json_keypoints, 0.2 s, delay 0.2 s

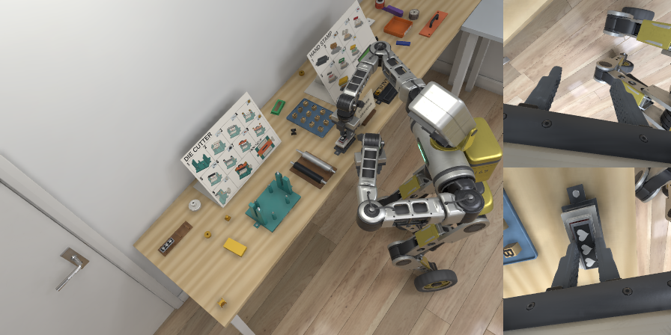R 312 -297 74, 0 0 -100, -69 73 0, 22. L 271 -71 103, 0 0 -100, -100 7 0, 64. Base. Camera 563 781 1576, 10 -55 -83, -98 10 -18
{"right": {"points": [312.3, -296.9, 193.7, 326.7, -312.3, 73.6, 297.5, -281.5, 73.7]}, "left": {"points": [270.9, -71.5, 222.6, 229.0, -68.5, 102.5, 313.3, -74.2, 102.7]}, "base": [0.0, 0.0, 0.000]}

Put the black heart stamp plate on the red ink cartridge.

{"right": {"points": [314.0, -297.9, 192.6, 327.0, -311.6, 72.5, 300.7, -284.2, 72.6]}, "base": [0.2, 0.2, 0.000]}
